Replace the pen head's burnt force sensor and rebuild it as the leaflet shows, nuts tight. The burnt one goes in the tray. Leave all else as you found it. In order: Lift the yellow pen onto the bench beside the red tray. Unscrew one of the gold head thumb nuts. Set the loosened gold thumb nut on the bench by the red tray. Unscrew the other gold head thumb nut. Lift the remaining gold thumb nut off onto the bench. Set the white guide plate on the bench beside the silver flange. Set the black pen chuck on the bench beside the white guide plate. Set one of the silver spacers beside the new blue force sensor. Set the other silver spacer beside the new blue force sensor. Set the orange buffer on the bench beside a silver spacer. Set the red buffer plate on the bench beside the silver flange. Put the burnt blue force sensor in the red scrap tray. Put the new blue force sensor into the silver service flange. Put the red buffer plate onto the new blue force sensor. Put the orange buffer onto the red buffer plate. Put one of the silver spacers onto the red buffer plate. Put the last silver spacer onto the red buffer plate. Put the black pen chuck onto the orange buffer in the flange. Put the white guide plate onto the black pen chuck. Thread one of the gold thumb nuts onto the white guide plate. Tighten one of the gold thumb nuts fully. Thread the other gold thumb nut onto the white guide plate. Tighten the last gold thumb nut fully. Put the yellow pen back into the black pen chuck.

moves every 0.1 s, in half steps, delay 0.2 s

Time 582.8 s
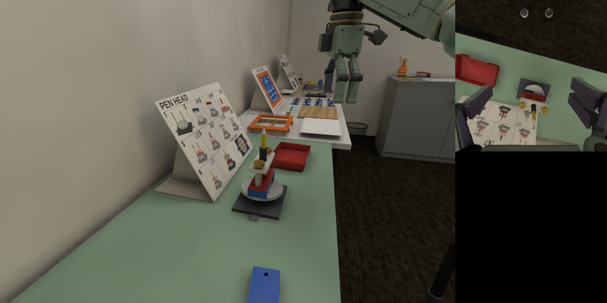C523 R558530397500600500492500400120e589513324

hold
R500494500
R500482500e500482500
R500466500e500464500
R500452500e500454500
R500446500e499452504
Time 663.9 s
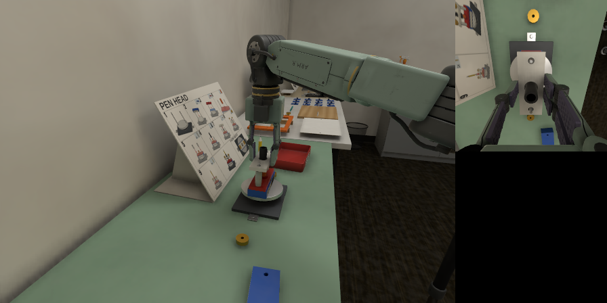C523 R519565398500600500595500467041e571522326

R511402506
R522416511
R537458520
R553508529
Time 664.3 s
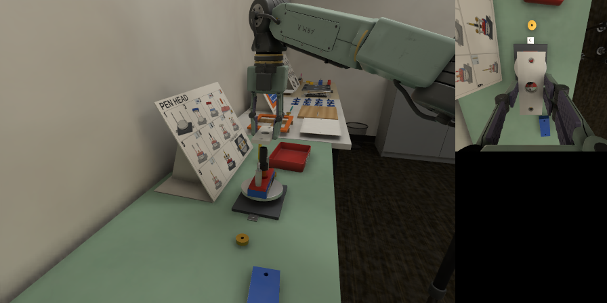C523 R520547399500600500594500467041e572514329

R561552532
R561578532
R559590531
R557588530
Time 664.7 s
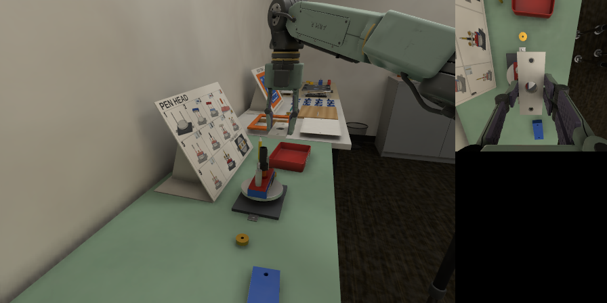C523 R533553406499600499594501467041e573514328

R557590530
R556592529
R548594526
R536594522
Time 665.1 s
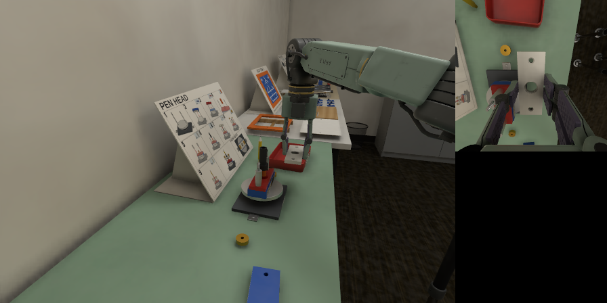C523 R545573412500600499595500467041e571521327

R525586513
R512568507
R505544504
R500526500
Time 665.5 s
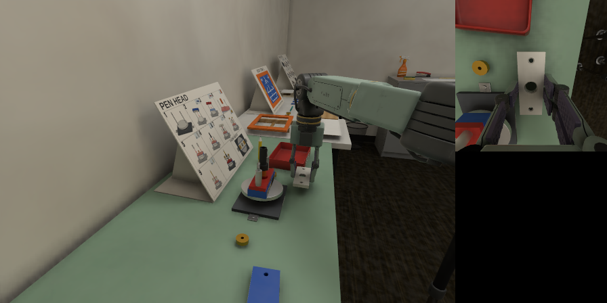C523 R551590416500600499594500467041e569526327

R500510500
hold
hold
R500502500500500500515
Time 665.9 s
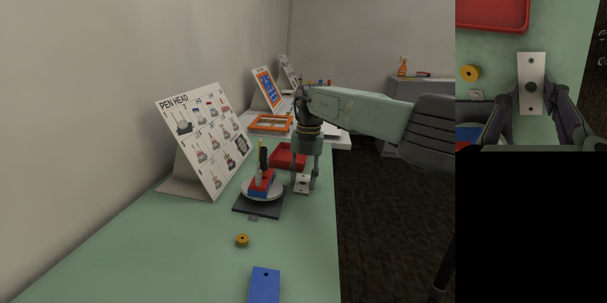C523 R551595416500600500594500467041e568529327

hold
hold
hold
R500498500
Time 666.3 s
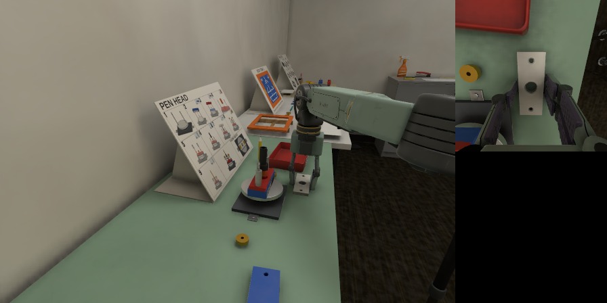C523 R551595416500600500595500467056e568530327

R498484499
R498468499500500500479
R497442498
R491418496
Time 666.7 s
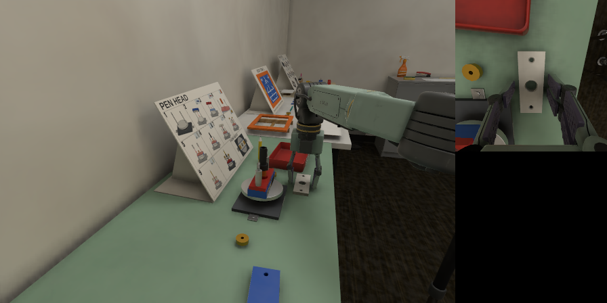C523 R551592416500600500594500467056e568528327

R483406490
R475404487
R466408482
R457412478
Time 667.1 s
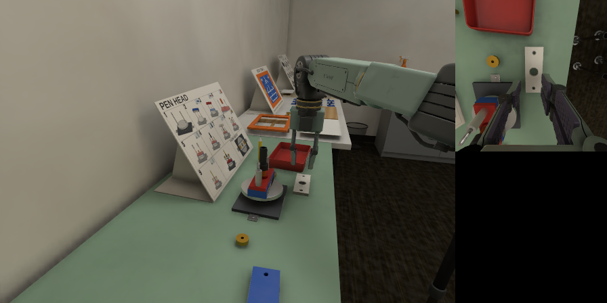C523 R548575414500600500595500467035e571522327

R447418471
R439428468
R432434464
R429442462
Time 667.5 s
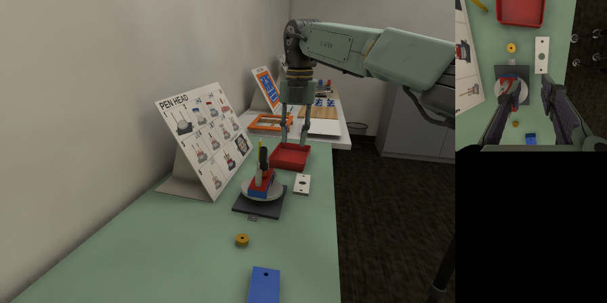C523 R537554408500600500594500467035e573514328

R433464463
R438488466
R453530475
R471564486
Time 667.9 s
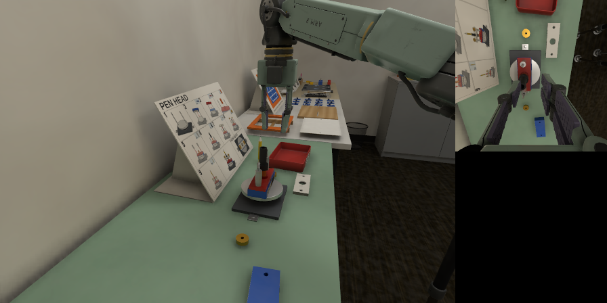C523 R522546400500600500594500467035e573512330

R485576494
R495574496
R500552500
R500532500
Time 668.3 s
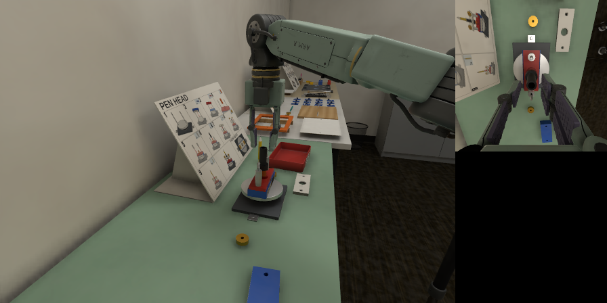C523 R518561398500600500594500467035e571519327

hold
R500504500
hold
R500500500500500500465
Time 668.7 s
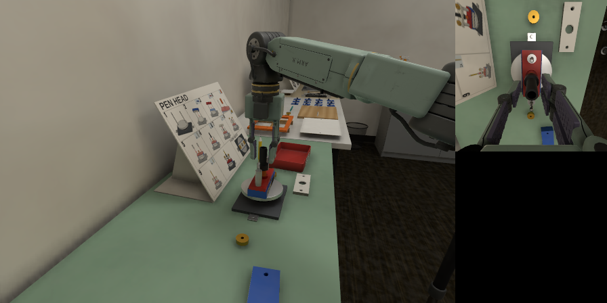C523 R518565398500600500595500467035e571521327

hold
hold
hold
hold
hold
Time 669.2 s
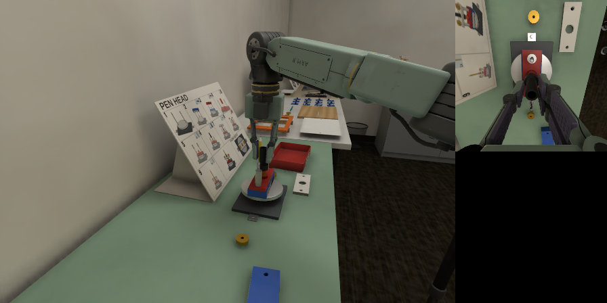C523 R518565398500600500595500467019e571521327

hold
hold
hold
hold
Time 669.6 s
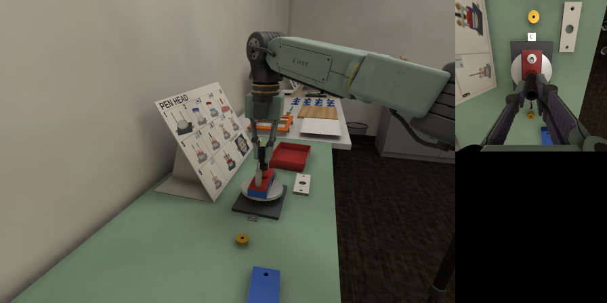C523 R518565398500600500595500467017e571521327

R502484501
R503468500
R512450497
R523448492
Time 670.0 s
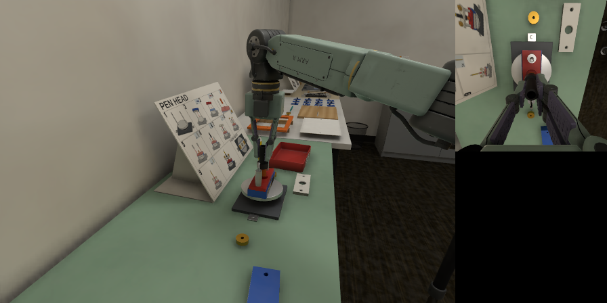C523 R519561398500600500594500467017e571520327

R542482487
R556530482
R562568481
R560586482
